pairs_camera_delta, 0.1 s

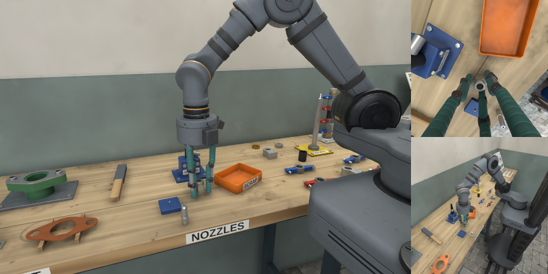R -18 137 651, 2 95 32, 100 -3 3, 37. Base. Camera 354, -2 -95 -32

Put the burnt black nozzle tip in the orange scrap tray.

position x=+0 y=+0 z=+0 grip=+7 | base forward=+0 left=+0 turn_left=+0.0
